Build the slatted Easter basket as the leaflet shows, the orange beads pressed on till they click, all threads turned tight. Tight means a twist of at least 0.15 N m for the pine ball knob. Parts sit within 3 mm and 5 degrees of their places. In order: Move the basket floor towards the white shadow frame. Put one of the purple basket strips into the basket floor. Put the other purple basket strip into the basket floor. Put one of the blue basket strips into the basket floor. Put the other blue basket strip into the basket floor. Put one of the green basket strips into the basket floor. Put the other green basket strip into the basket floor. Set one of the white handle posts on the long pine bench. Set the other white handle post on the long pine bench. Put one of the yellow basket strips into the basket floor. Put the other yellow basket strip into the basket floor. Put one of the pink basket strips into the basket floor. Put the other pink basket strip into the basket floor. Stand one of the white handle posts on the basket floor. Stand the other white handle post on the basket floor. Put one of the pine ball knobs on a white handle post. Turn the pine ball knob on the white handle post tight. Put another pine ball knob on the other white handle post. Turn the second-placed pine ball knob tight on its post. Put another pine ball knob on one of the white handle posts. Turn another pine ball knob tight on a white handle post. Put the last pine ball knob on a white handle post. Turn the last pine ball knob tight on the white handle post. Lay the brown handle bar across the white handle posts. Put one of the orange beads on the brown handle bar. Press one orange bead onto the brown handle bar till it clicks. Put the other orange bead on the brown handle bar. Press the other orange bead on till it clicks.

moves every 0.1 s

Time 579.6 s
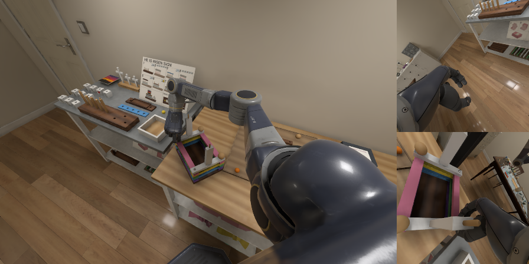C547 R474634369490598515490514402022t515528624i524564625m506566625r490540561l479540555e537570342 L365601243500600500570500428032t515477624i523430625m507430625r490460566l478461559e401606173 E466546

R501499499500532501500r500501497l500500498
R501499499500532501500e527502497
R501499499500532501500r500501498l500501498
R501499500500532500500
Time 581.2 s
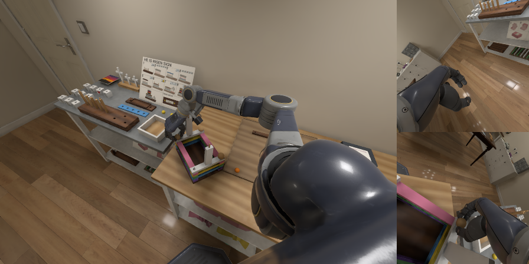C547 R474634369509598517407514465020t515529624i525562625m505565625r490543556l478542551e561570338 L365601243500600500570500428032t515477624i523430625m507430625r490460566l478461559e401606173 E466546

R501500501501533500500m500483492
R501500502501533500500
R501499502500531500500e501481501
R501499501500519500500
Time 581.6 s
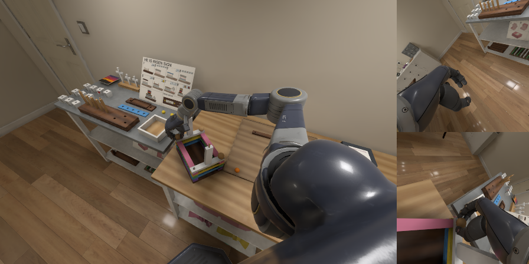C546 R475634370516598511402514512020t516530624i525562626m505565625r489543556l478542551e564564337 L365601243500600500570500428032t515477624i523430625m507430625r490460566l478461559e401606173 E466546

R501499499500507500500t504530488i496484494m500484493
R501499499t504527490i497486495m501486494
Rt504530488i497484494m500484493
R501499499500502500500t505534485i497483493m500482492
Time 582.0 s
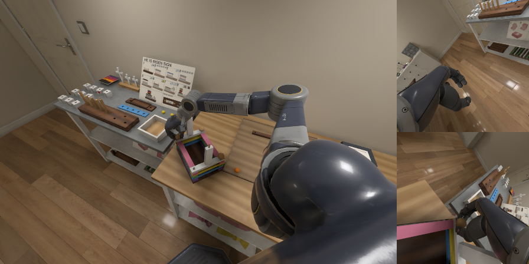C547 R475634370516598510403514518020t516529624i524563626m506566625r489543556l478542551e564563337 L365601243500600500570500428032t515477624i523430625m507430625r490460566l478461559e401606173 E466546

R501499500500514500500t504531487i497484494m500484493
R501499501501524500500t505532486m500483492
R501499501501517500500t505533486i497483494m500482492e495490502
R501499500500506501500t505530487i497485494m499483492
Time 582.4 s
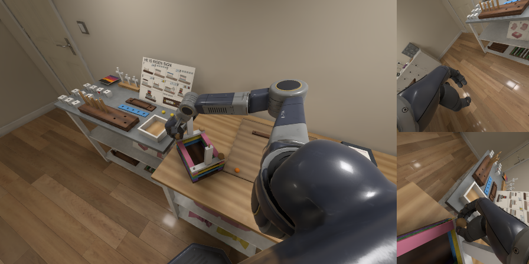C547 R475634370519598507410514540020t515529624i525562625m506566625r489543556l478542551e563560338 L365601243500600500570500428032t515477624i523430625m507430625r490460566l478461559e401606173 E466546

Rt505533485i496483493m499482491
Rm499482492
hold
R501499500500506499500
